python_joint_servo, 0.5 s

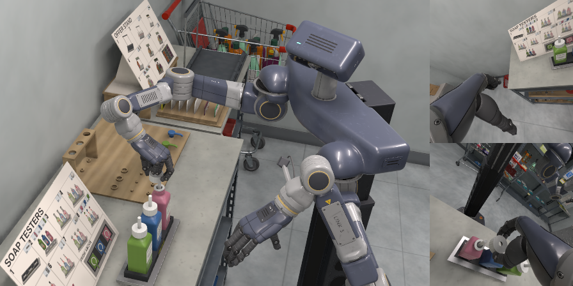R joints 26 92 -81 63 124 -109 -100, 467 -118 256, 0 0 -100, -83 56 0, 34, tips 14 20 124, 23 70 125, 6 69 125, -10 42 56, -22 42 51. L joints 80 81 -31 116 87 -115 26, 349 351 381, 0 0 -100, -100 0 0, 96, tips 15 12 123, 21 -106 124, 4 -106 125, -13 -107 122, -28 -104 102. Torso joints 638. Base. Camera 745 1159 1286, -27 -77 -57, -95 29 6
right.servo_j([0.459, 1.607, -1.411, 1.094, 2.172, -1.905, -1.753])
right.gripper.move(0.034)
right.move_thumb(0.014, 0.020, 0.124)
right.move_index(0.023, 0.070, 0.125)
right.move_middle(0.006, 0.069, 0.125)
right.move_ring(-0.010, 0.042, 0.056)
right.move_little(-0.022, 0.042, 0.051)
left.servo_j([1.394, 1.415, -0.536, 2.029, 1.522, -2.010, 0.451])
left.gripper.move(0.096)
left.move_thumb(0.015, 0.012, 0.123)
left.move_index(0.021, -0.106, 0.124)
left.move_middle(0.004, -0.106, 0.125)
left.move_ring(-0.013, -0.107, 0.122)
left.move_little(-0.028, -0.104, 0.102)
torso.move(0.638)
base.move(0.000, 0.000, 0.000)

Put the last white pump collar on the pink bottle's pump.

right.servo_j([0.517, 1.583, -1.408, 1.155, 2.158, -1.901, -1.767])
right.gripper.move(0.020)
right.move_thumb(0.015, 0.037, 0.120)
right.move_index(0.022, 0.062, 0.123)
right.move_middle(0.006, 0.060, 0.122)
right.move_little(-0.021, 0.041, 0.051)
left.servo_j([1.393, 1.416, -0.536, 2.029, 1.523, -2.011, 0.452])
